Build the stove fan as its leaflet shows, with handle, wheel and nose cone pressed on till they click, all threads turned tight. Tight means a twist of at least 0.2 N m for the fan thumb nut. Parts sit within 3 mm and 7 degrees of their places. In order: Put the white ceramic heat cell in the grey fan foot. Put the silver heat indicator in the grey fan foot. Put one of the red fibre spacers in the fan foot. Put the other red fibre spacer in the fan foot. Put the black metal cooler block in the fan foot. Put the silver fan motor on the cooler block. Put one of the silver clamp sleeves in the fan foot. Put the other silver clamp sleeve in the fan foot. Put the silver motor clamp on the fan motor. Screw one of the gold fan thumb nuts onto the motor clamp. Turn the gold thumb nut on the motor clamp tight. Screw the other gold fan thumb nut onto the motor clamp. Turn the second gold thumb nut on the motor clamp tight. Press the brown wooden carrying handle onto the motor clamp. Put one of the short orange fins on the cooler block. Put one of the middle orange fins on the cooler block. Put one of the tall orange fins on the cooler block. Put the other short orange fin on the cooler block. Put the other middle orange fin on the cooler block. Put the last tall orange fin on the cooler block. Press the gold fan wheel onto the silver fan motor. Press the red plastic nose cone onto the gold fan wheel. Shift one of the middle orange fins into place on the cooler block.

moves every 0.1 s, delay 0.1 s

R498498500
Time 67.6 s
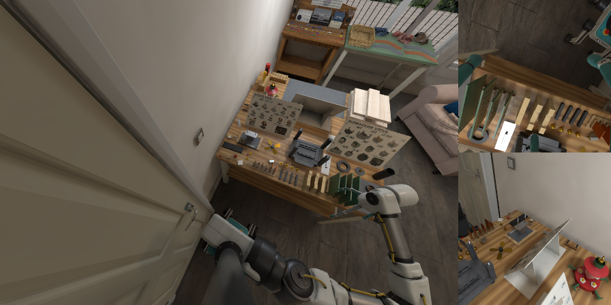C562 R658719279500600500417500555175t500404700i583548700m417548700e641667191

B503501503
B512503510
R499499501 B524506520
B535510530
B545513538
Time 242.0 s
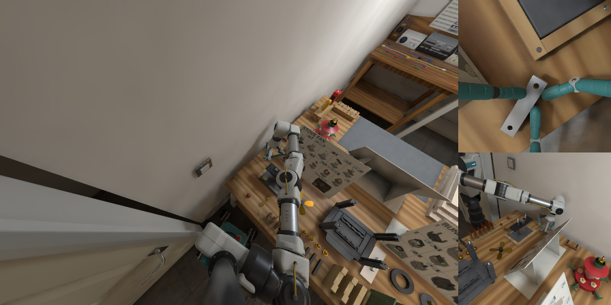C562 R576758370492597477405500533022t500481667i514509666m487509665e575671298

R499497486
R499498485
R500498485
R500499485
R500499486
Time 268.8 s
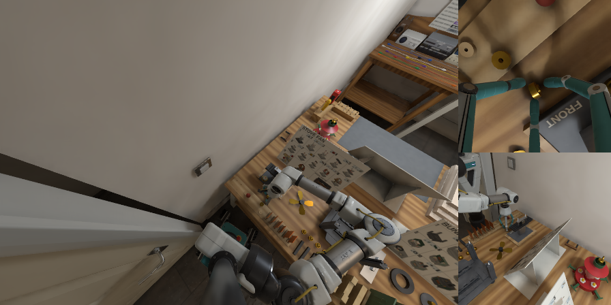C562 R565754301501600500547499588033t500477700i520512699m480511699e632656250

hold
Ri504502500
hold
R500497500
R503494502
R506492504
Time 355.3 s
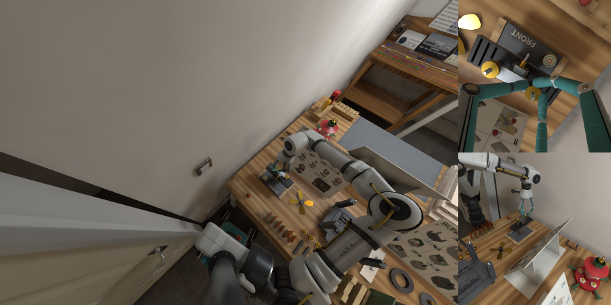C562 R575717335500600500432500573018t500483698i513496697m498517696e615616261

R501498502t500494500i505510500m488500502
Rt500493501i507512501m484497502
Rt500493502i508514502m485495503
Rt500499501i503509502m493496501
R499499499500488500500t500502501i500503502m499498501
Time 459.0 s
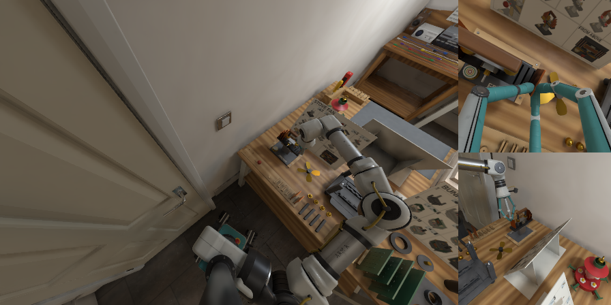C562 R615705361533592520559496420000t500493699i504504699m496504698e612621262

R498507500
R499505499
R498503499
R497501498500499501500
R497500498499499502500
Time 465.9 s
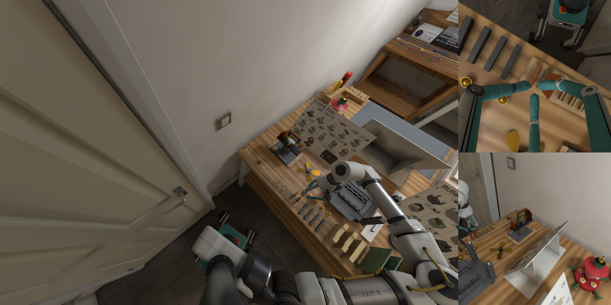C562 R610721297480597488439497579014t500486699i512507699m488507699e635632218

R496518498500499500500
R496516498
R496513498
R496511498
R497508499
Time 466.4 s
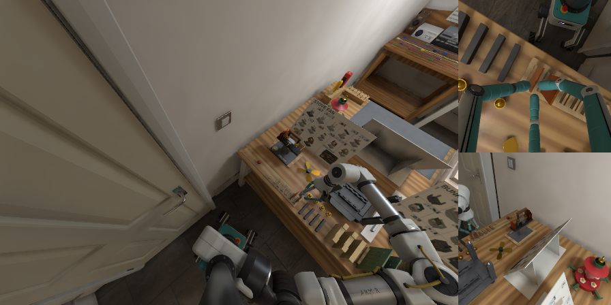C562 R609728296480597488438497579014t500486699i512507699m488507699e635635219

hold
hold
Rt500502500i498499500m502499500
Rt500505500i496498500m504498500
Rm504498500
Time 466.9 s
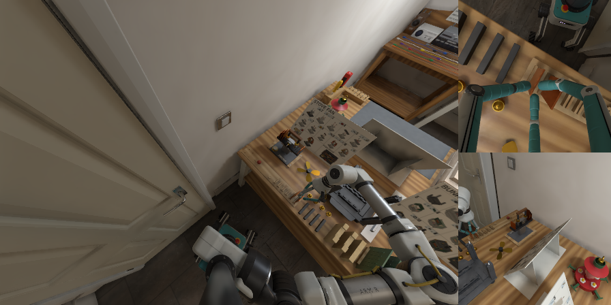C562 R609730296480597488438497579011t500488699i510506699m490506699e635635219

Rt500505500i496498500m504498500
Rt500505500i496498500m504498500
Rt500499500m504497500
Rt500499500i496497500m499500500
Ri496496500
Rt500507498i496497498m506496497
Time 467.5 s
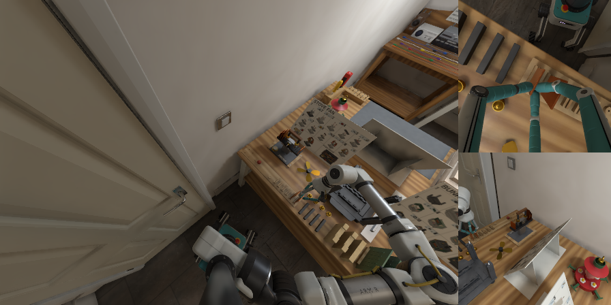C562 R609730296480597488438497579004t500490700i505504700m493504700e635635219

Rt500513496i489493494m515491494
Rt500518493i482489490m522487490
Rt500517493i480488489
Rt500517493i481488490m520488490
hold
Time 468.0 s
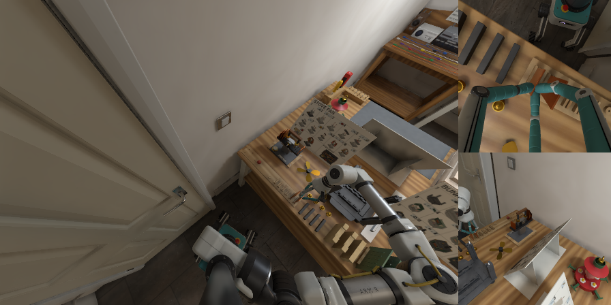C562 R609730296480597488438497579000t500493699i504503699m496504699e635635219

hold
R499491499
R499483500
R499476502501498499500
R498471506502493499500
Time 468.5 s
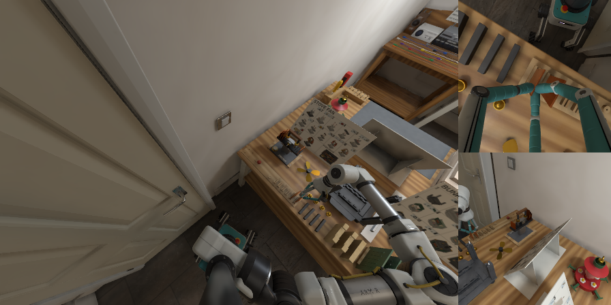C562 R609726296480597488438497578000t500493699i504503699m496504699e635634219

R498464515505482499500
R498456523507470498500
R497451531510456497500e491482520
R497450535511447496500e489480523
R496452536510441495500e488481525
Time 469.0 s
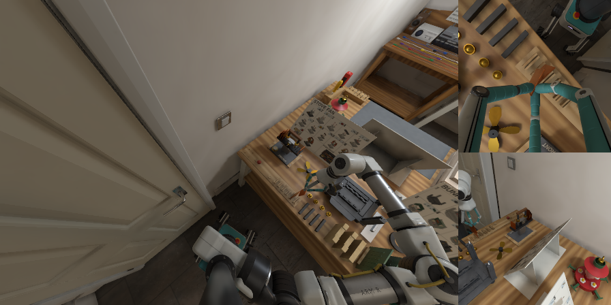C562 R610709306488599492410493543000t500493699i504503699m496504699e632628224

R497455537509438494500e488485526
R497459536508437493500e487486527
R497463537506437493500e487488525
R496465537505437492500e485487527
R496468538503437491500
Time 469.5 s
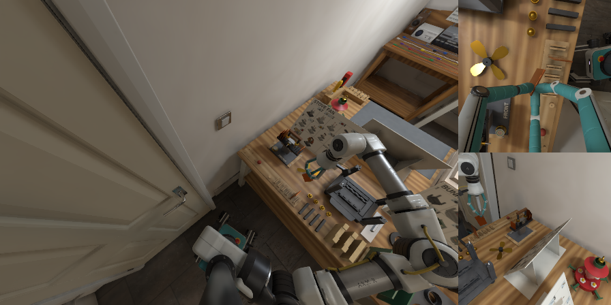C562 R610691323503600499414502449000t500493699i504503699m496504699e626621235

R497470540501437489500
R497473541499437488500
R497476544498437488500
R497480547496437487500
R497487552494439486500e474497538
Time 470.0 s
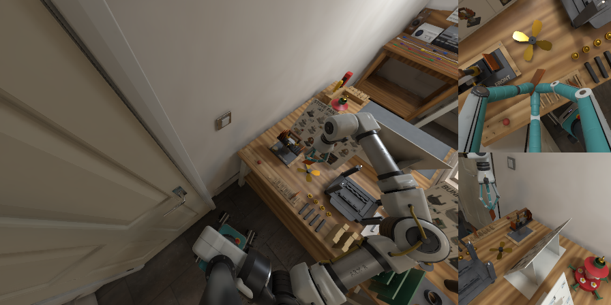C562 R611682339516599505479508403000t500493699i504503699m496504699e618617249

R497495554493441486500e472500541
R497509552492446486500
R497521546493453488500
R498534535494465490500
R499540525496476493500
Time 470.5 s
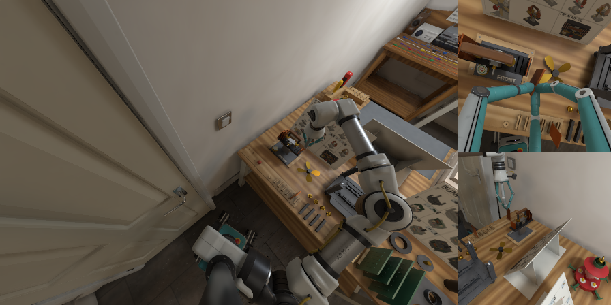C562 R612689361528595510553493415000t500493699i504503699m496504699e609620265

R499537514498486496500
R499531506
R499518502
hold
R497501499
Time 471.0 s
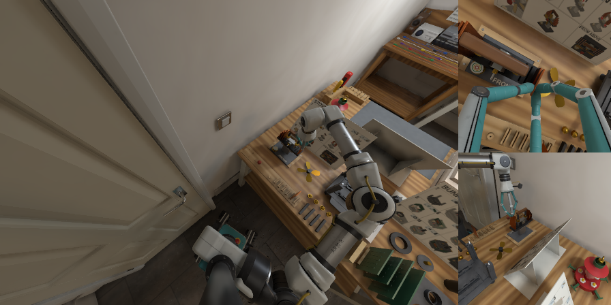C562 R612698363530595511560491420000t500493699i504504699m496505699e609625268

hold
R498500500
hold
R499498499
R500497497
R502496496
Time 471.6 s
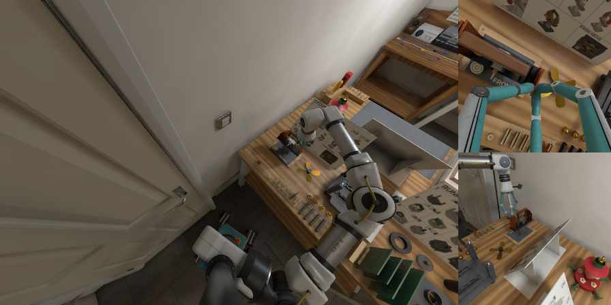C562 R612699363530595512560491420000t500493699i504504699m497505699e609626267

R502495495
R502491494
R502486495
R502481495501500500500
R501479496502500501500
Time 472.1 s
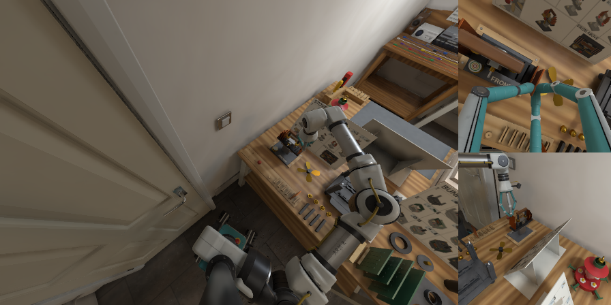C562 R614696361529595512560491420000t500493699i504504699m496504699e610624265

R500478497504500503500
R500478498506500504500
R499481499506500504500
R499487499
hold
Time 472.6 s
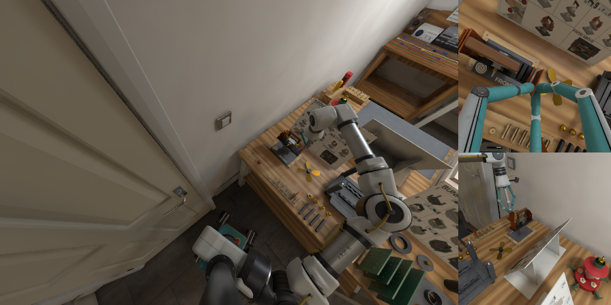C562 R614688361525595518560499420000t500493699i504504699m496504699e613622260

hold
R498498500
hold
R498498500
R497499505503500501500
R496500509505501502500
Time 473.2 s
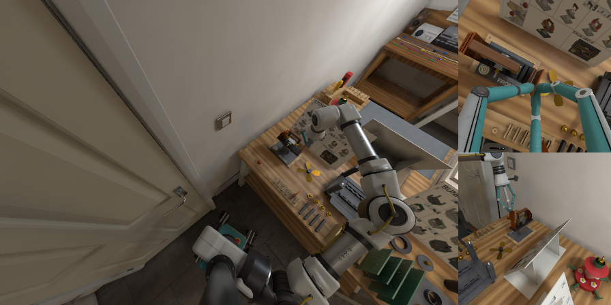C562 R614687361525595519560500420000t500493699i504504699m496504699e613622260

R496506508
R497511506503500501500
R498516503502500500500
R498516501
R498512500
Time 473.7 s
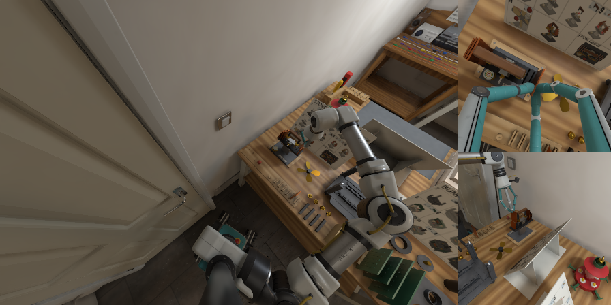C562 R613691365523594523559505420000t500493699i504504699m496504699e615625260

hold
hold
hold
hold
R500499498
R501499496
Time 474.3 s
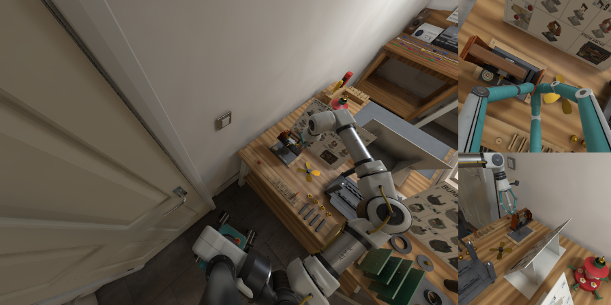C562 R613694364523594524559505420000t500493699i504504699m496504699e615625260

R501499495500499499500
R501499495
hold
R500498497
hold
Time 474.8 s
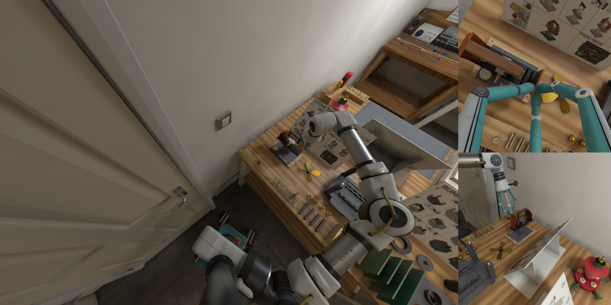C562 R614694363524594524560505420000t500493699i504504699m496504699e616625259

R500498497
hold
R500499498
hold
hold
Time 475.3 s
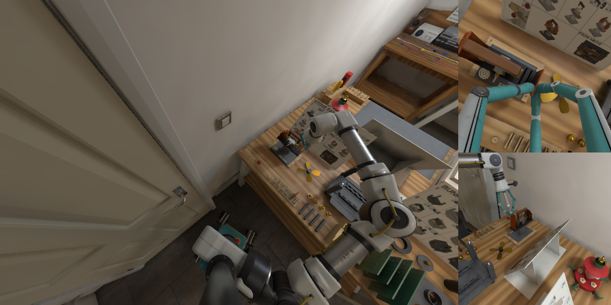C562 R615694362524594524560505420000t500493699i504504699m496504699e617625258

R497498501
R495499503
R492502503502500497500
R491507501505500494500e499495499
R490510499507500491500e501494495
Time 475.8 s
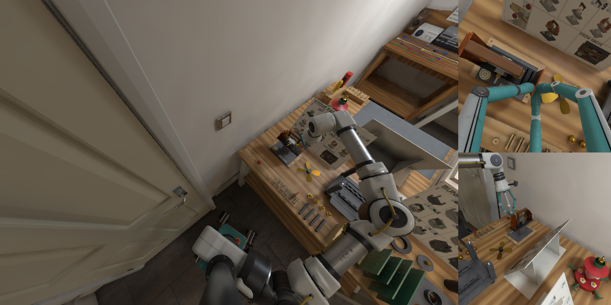C562 R613695363526593525560505420000t500493699i504504699m496504699e616625258

R490512497507500491500
R492513497505500493500
R495512498
R497508499
hold
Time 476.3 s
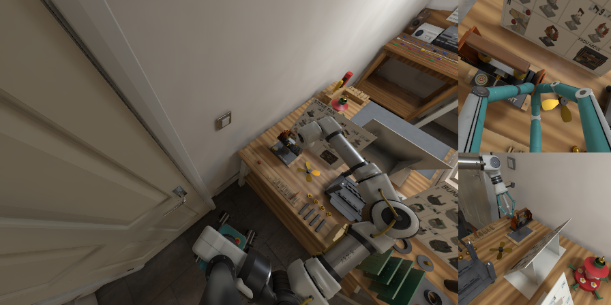C562 R611700363534589531560505420000t500493699i504504699m496504699e616624257

hold
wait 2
R499499500501501501500
R500500501502501501500
R500501501
R499502500
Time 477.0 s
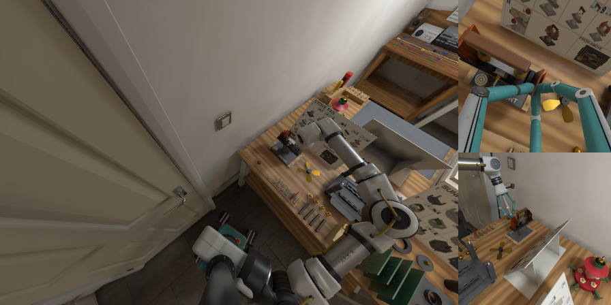C562 R612701363534589532560506420000t500493699i504504699m496504699e617624257

R498503500
R498504499
R498503499
R498502499
R497501499
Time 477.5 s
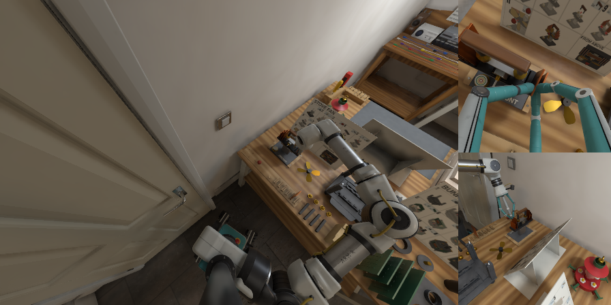C562 R612703363533588532560507420000t500493699i504504699m496504699e617625257

R496500498499500501500
R499500500496500504500
R502500503494500507500
R504500506494500508500
R504500506495500507500
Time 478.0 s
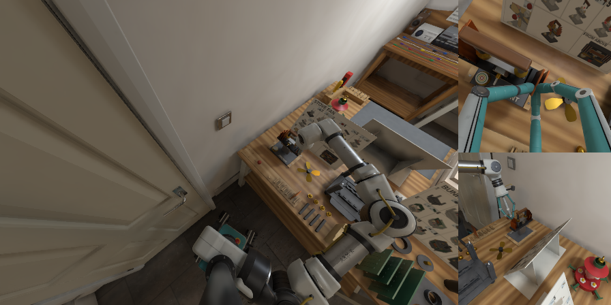C562 R612704364529591528559506420000t500493699i504504699m496504699e617627259

R502500504497500505500
R501501502498500503500
R501500500
hold
hold
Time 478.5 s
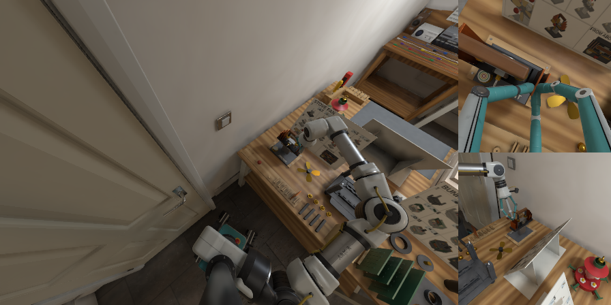C562 R613705365523594525559507419000t500493699i504504699m496504699e617629260

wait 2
R499500499t500508497i490494496m510493496
Rt500500501i500500501m500500501
Rt500499500i501500500m499500500
Rt500499500i501501500m499501500
Rt500498499i501501499m499501499
Rt500498499i502501499m498501499
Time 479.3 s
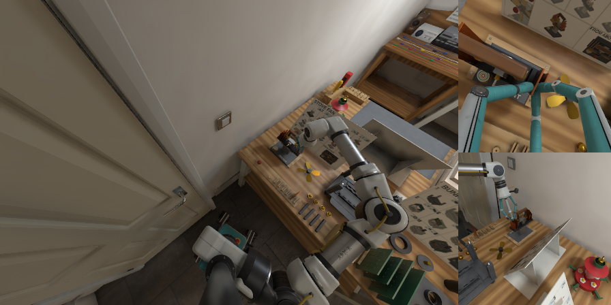C562 R613705365523594525559507419004t500491699i506505700m495506699e617629260

Rt500496499i503501499m497501499
Rt500498500i504502500m496501500
Ri503501501m496501501
Rt500499501i502500501m497500501
hold
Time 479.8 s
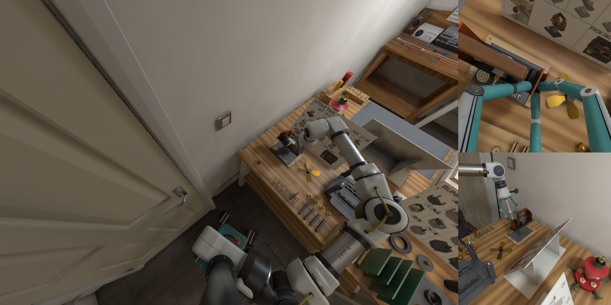C562 R613705364523594525559507419012t500488699i510507699m490507699e617629260

Ri501500500
hold
hold
hold
hold
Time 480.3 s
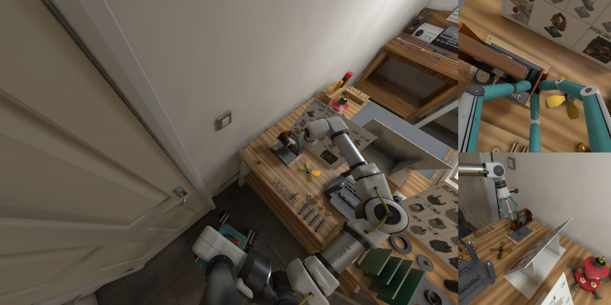C562 R613705364523594525559507419013t500487699i511507700m489507699e617629260

Rm499500500
R498497499
R498495498
R497491497
R496488496
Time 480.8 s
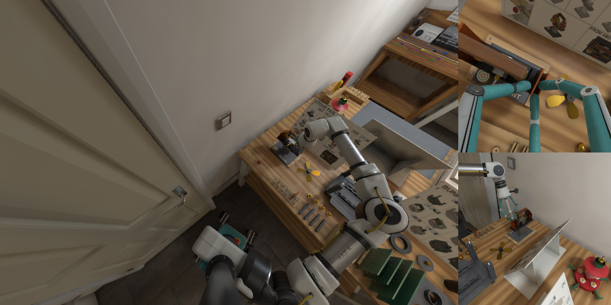C562 R613704364523594525559507419014t500487699i511507700m488507699e617629260

R495484496
R494482496
R494483497
hold
hold
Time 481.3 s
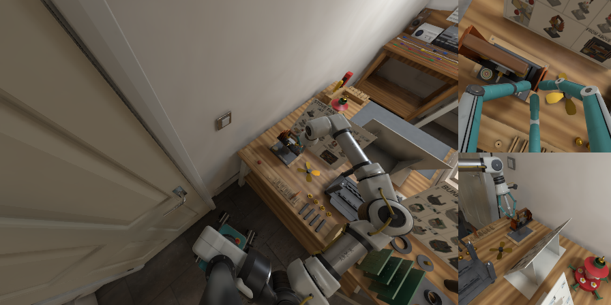C562 R611698363523594525559507419014t500487699i511507700m488507699e617626259

hold
hold
R502504498
R505511498
R507515499
R505514500
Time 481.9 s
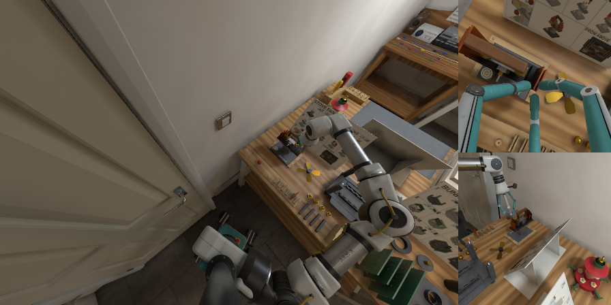C562 R613700363523594525559507419014t500487699i511507700m488507699e618627258

R502510502
R499506502
R498503503
R497501503
R497499502
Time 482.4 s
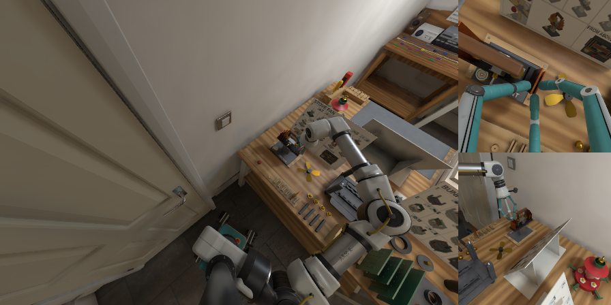C562 R614704363523594525559507419014t500487699i511507700m488507699e617629259

R497498502
hold
R497499501
hold
hold
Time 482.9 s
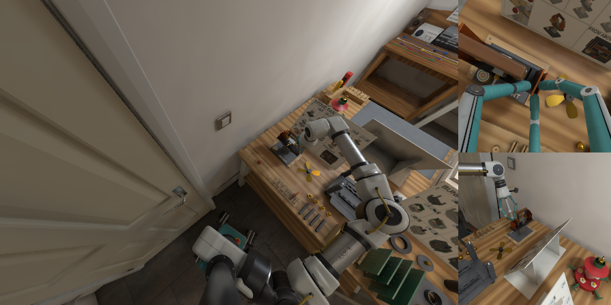C562 R613704364523594525559507419014t500487699i511507700m488507699e617629260

hold
hold
hold
R498498500
hold
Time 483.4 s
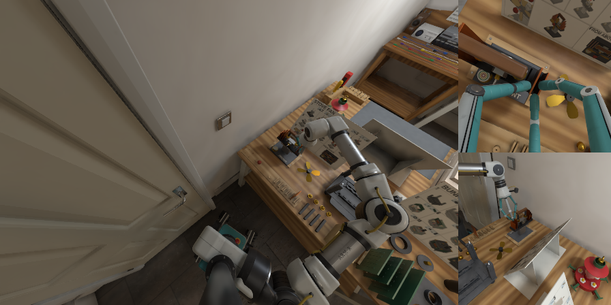C562 R613704364523594525559507419014t500487699i511507700m488507699e617629260

R498498501
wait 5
R499499499
hold
hold
hold
hold
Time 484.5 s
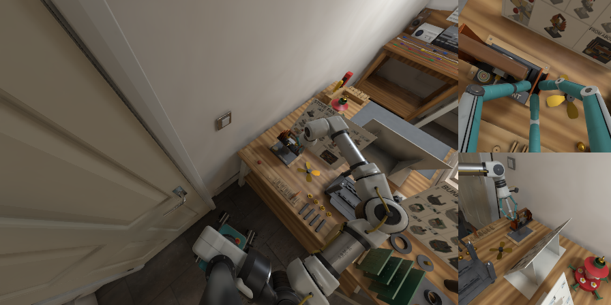C562 R613704364523594525559507419014t500487699i511507700m488507699e617629260

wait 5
Rt500501500i497498499m502499500
R499499499t500507498i491494497m509495497
R499499498t500502499i497498499m503499499
Rt500507498i491495497m509495497
Rt500498501i505503502m496502502
R499498499t500498502
Rt500497502i507503502m494502502
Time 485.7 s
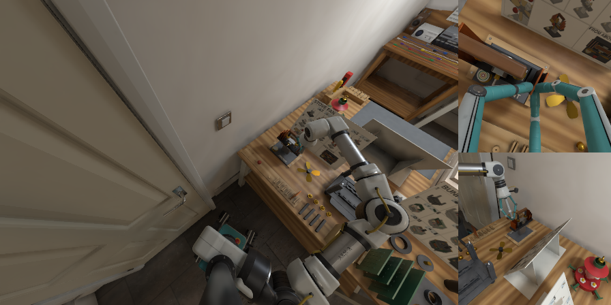C562 R613704364523594525559507419005t500490699i507505699m493505699e617629260

Rt500499501i502501501m497501501
Rm499500500
Rt500501499i499499499
hold
Rm501500500
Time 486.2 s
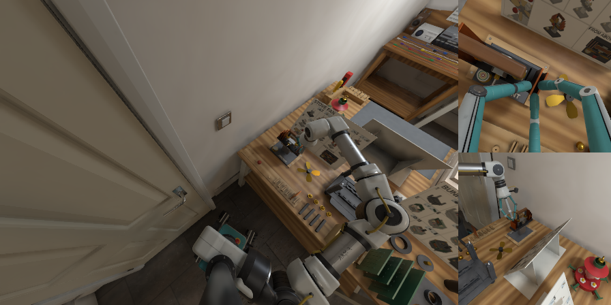C562 R613704364523594525559507419011t500488700i510506700m489506700e617629259

hold
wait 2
Rt500498500i502501501m498501500
hold
Rt500498500
R498497499
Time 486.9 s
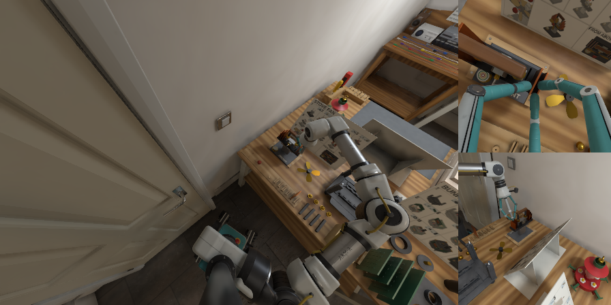C562 R613704364523594525559507419014t500487699i512506700m488507700e617629259

R497494498
R496490498
R495487497
R494483496
R493481495
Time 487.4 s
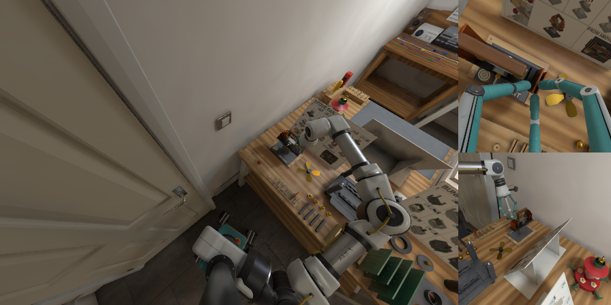C562 R612701363523594525559507419015t500486699i512506700m488507700e617628259

R494485496
hold
hold
R499498500
hold
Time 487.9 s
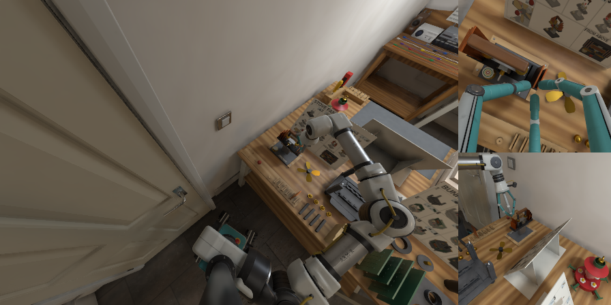C562 R611697362523594525559507419015t500486699i512506700m488507700e617626258

hold
R496497492e503496493
R493496482
R490497466500500499500
R486501453500499498500
R485507443
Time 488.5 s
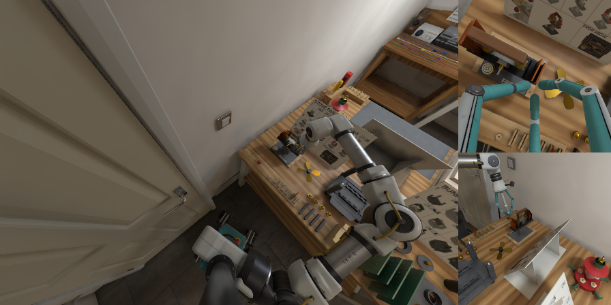C562 R609697354524594525559506420015t500486699i512506700m488507700e620623251

R484511437501499498500
R484514434501500497500e520497454
R483516433500500497500e517497456
R483517433500500497500
R484518433500499497500
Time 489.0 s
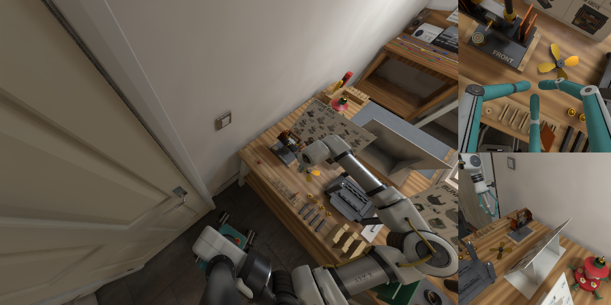C562 R603702330528592527560506420015t500486699i512506700m488507700e628621233

R485520434500499497500
R485522435
R486523439499500498500e510508465
R488523444499500498500
R491521456
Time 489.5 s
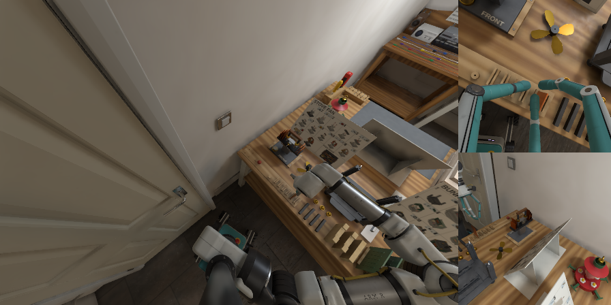C562 R598711304531591528561504421015t500486699i512506700m488507700e632624218

R495518470
R497512483
hold
R498501498500500499500
hold
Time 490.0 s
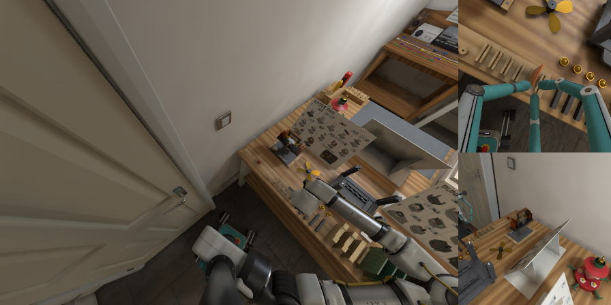C562 R596717294531591528561503421015t500486699i512506700m488507700e634627214

hold
hold
R502506502
R505513504
R506517505
